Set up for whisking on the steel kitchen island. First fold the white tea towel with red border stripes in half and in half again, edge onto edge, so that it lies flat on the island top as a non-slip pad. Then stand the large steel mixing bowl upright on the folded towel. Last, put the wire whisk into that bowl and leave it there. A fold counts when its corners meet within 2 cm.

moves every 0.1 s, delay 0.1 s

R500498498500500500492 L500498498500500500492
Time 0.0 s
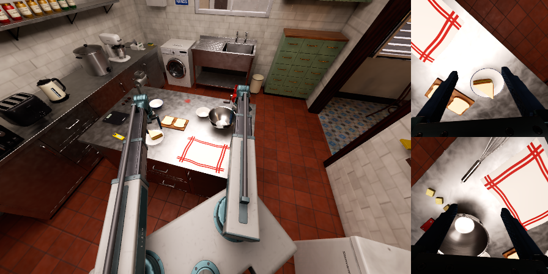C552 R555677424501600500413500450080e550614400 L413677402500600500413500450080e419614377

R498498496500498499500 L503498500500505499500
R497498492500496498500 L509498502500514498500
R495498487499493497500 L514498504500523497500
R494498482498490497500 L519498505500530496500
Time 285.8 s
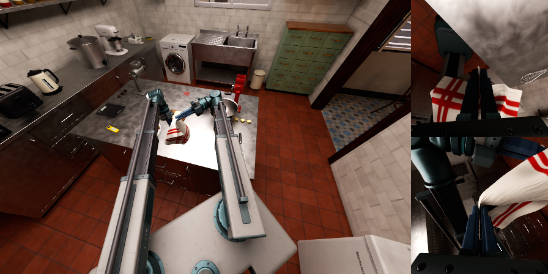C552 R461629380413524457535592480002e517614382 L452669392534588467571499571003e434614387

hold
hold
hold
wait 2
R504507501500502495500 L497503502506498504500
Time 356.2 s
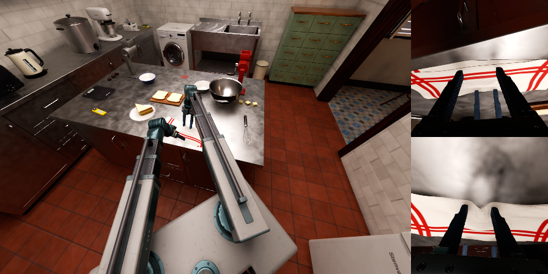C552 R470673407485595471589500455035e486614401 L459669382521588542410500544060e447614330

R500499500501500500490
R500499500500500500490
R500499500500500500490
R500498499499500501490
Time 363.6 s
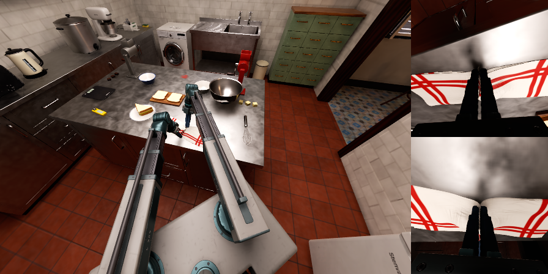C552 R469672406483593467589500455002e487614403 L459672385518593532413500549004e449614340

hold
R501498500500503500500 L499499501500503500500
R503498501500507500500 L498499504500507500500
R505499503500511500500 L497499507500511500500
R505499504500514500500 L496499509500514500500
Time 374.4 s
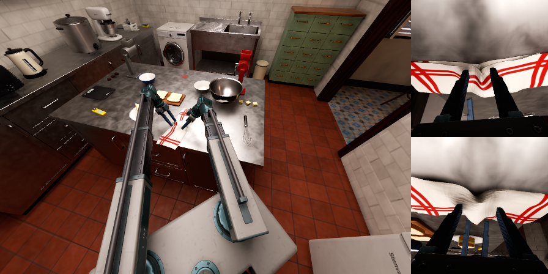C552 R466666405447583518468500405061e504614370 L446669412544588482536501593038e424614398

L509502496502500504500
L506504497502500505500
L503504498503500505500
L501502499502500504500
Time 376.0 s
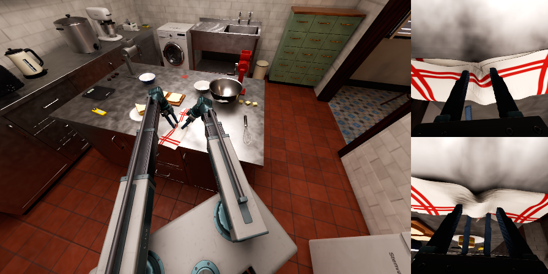C552 R466666406447583518468500405061e504614370 L449673410531594488536500593038e433614393

L500500499500500501509
hold
hold
hold
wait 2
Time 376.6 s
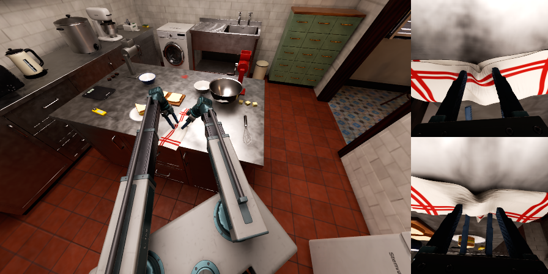C552 R466666406447583518468500405061e504614370 L449673410531594488536500593046e433614393

L500499499500500500510
hold
L500500500
hold
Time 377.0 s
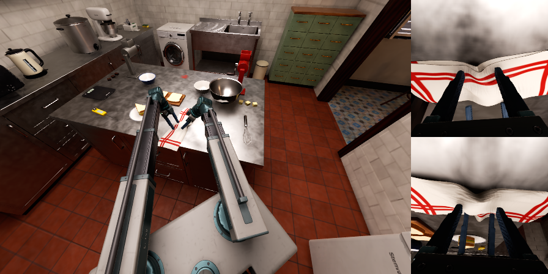C552 R466666406447583518468500405061e504614370 L449673410532594488536500593055e433614393

L500500500500500501510
hold
hold
hold
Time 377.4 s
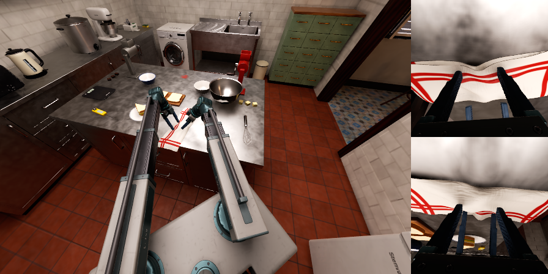C552 R466666406447583518468500405061e504614370 L449673410531594488536500593064e433614393

L500500500500500501509
hold
hold
hold
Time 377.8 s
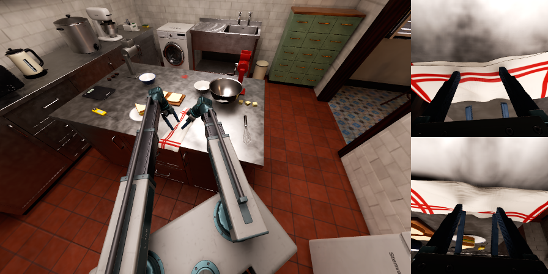C552 R466666406447583518468500405061e504614370 L449673410531594488536500593072e433614393

L500499500500500500509
hold
hold
hold
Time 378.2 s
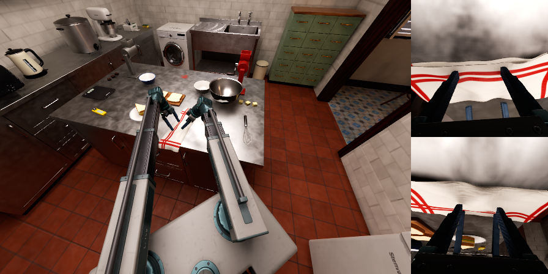C552 R466666406447583518468500405061e504614370 L449673410532594488536500593077e432614393

hold
hold
hold
hold
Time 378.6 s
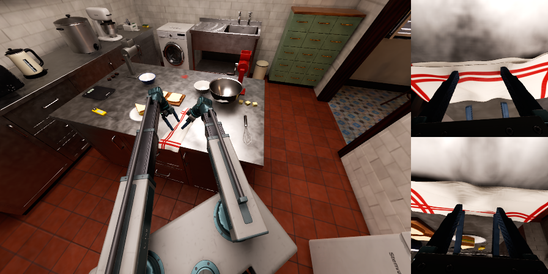C552 R466666406447583518468500405061e504614370 L449673410532594488536500593077e432614393

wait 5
R499499501
hold
hold
R500499499
hold
R500499500 L500498500499501499500
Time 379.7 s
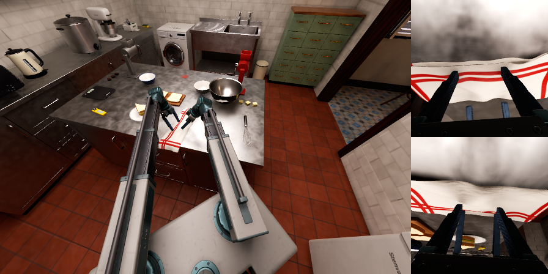C552 R465666406447583518468500405061e504614370 L449673410531594488536500593078e433614393

L500496500498501496500
R499499500 L501491500497500491500
R499499501500500500466 L500487497496499488490
R499499510500500499500 L495490488501499491500
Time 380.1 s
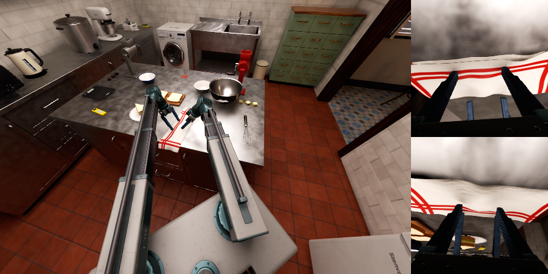C552 R465666406447583518468500405061e504614370 L449670409542590484536500593080e427614394

R499500522 L491495477508499495500
R498501534499499498500 L487498465513497497500
R497502541499498497500 L484497459516496498500
R496502545499498497500 L482495456518496497500
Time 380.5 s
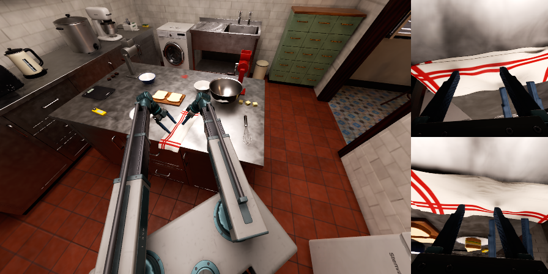C552 R464667420449585516469499405038e501614385 L444669396547588501532482593070e420614371

R496501544498499497500 L482492456518497497500
R496501544498499497500 L482490456517497497500
R497501545499499497500 L483488457517496497500
R497501544499498498500 L483486457517496497500
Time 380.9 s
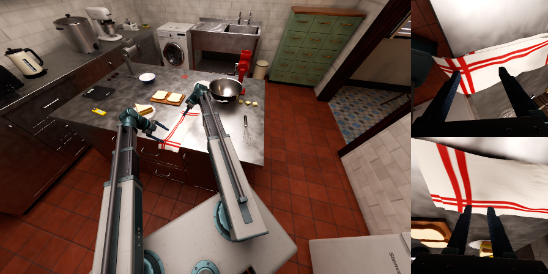C552 R463669440452587513471498404027e498614407 L436666378550583526526457587070e413614338

R497501542499498498500 L483484458517497498500
R497501534499499498500 L486486466513497498500
R498500524 L491488476509498498500
R499499511500500499500 L496493488505499499500
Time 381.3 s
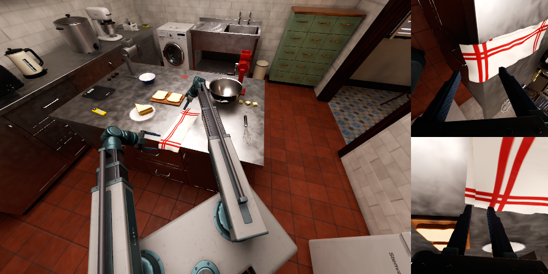C552 R462670455454588510473497404027e495614424 L430660364551574544521440577070e410614313

R500499503
hold
hold
hold
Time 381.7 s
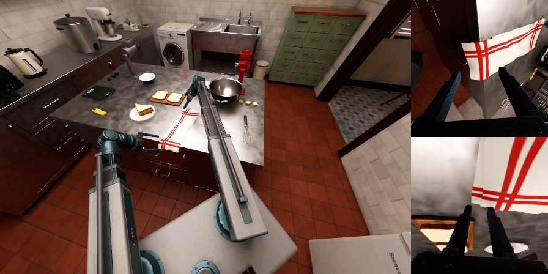C552 R462670456455589510473497404027e495614425 L430660363551573545521439576070e410614312

hold
R500498498
R501498498
hold
hold
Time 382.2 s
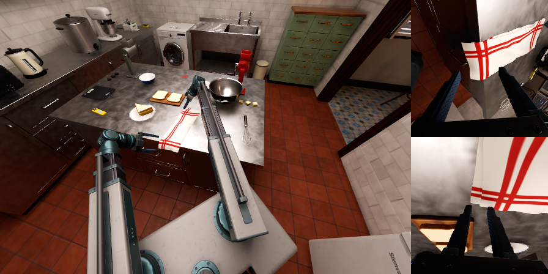C552 R462670456455589510473497404027e495614425 L430660363551573545521439576070e410614312

R500498499
hold
R499500499499503498500
R499504499498509495500
R498505499498511493500
R499505499498506492500
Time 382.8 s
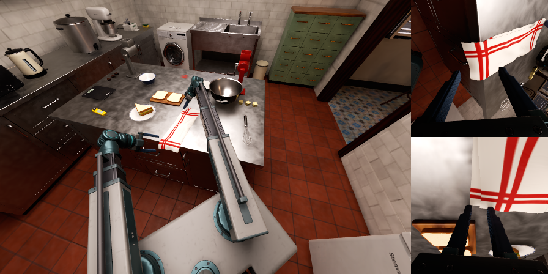C552 R461672456462592512463497407027e491614424 L430660363551573545521439576070e410614312

R500504499497501494500
R500502499498500496500
R501500499499500497500
R500500499
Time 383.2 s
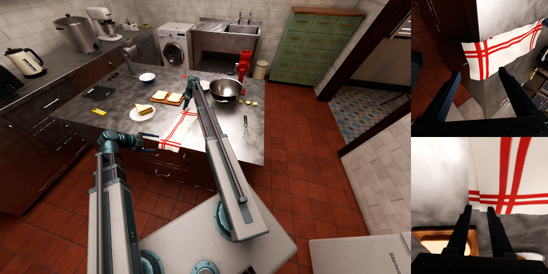C552 R461673456469594510462497408027e487614425 L430660363551573545521439576070e410614312

hold
hold
R500500499500500499500
hold
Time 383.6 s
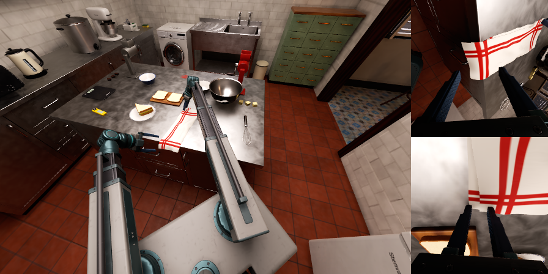C552 R461673456470595510462498408027e486614426 L430660363551573545521439576070e409614313

hold
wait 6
R501500500499500500495
R501500501499500500490
R501500503499500500500 L500499501
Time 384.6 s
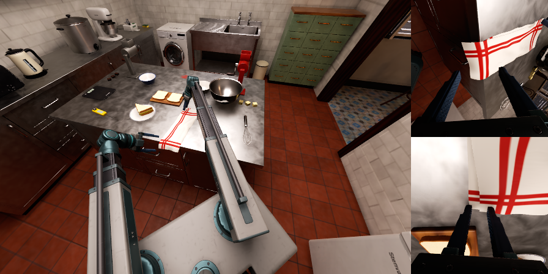C552 R461673456470595510462497408027e486614426 L430660363551573545521439576070e409614313

R502500504499500500490
R502500503498500500492
R502500503 L500500500
hold
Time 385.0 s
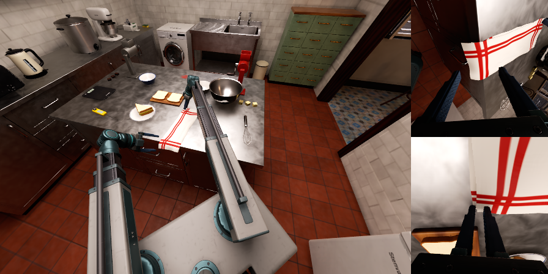C552 R462673457469595508462495408013e487614429 L430660363551573545521439576070e409614313

R501500502
hold
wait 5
L499505511495501501460
L498511523490502502460
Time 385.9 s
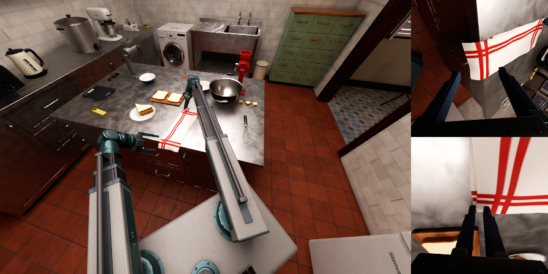C552 R462673458470595508462495408013e487614429 L430661365551575543521441578070e409614316

L499515535485503503460
L502517541481503504500
L506516544479504504464
L510512543479504504500
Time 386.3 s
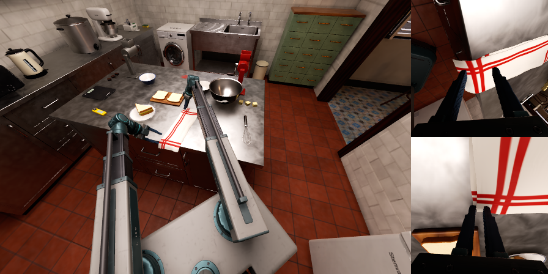C552 R462673457470595508462495408013e487614429 L430667381548585519528464589032e409614346

L515509542478504504500
L519505540479503504500
L518502532483503504500
L514500522488502503500
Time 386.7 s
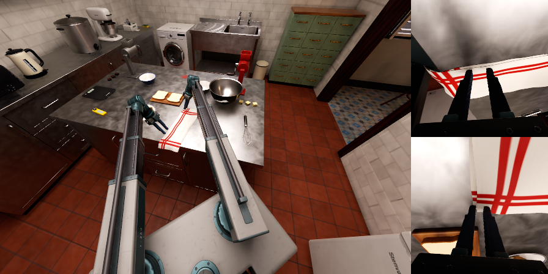C552 R462673457469595508462495408013e487614429 L437670398543590490534494594025e417614380

L508499511494501501500
hold
hold
L500500500500500500500
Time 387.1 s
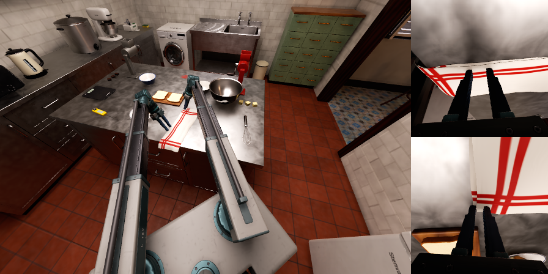C552 R462673457469595508462495408013e487614429 L439670401542589485535499594025e419614386

hold
L500504500501500504500
L500508500503500508500
L500507500503500508500
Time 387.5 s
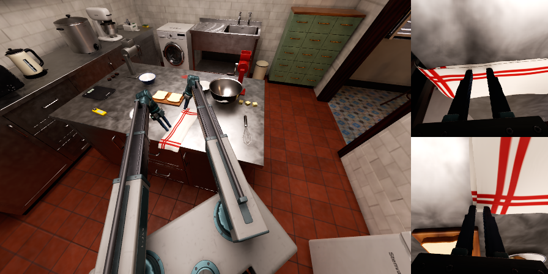C552 R462673457469595508462495408013e487614429 L439672401537592487535500594025e422614385

L500505500502500506500
L500503501502500504500
L500502501501500502500
L500501500500500501500
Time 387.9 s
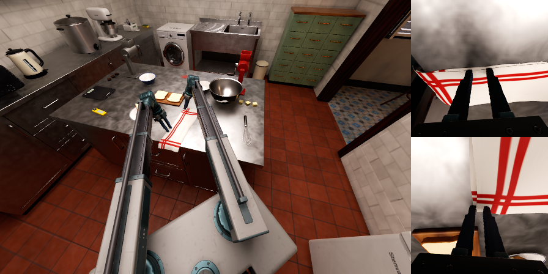C552 R462673457469595508462495408013e487614429 L439673401530595489535500594025e425614383

L500501500500500501500
hold
hold
hold
L499500498
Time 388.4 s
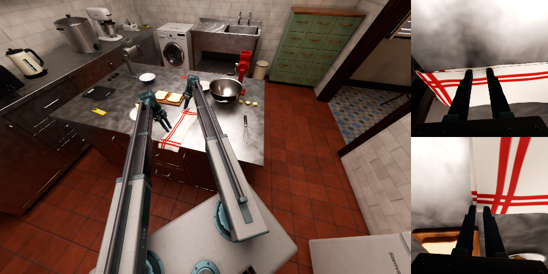C552 R462673457469595508462495408013e487614429 L439673401530595489535500594025e425614383

L498500496
L497500493
L496500492
R501500502500500500496 L496500492
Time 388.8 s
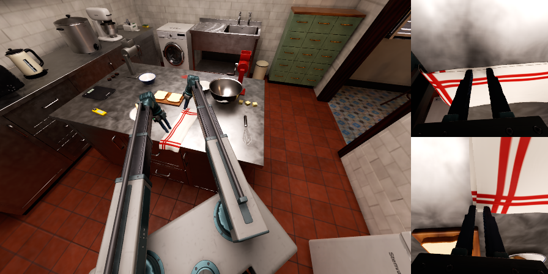C552 R462673457469595508462495408013e486614429 L438673399530595489535499594024e425614381

R501500502500500500509 L497500492
R501500502500500500490 L498500495
R501500501
hold
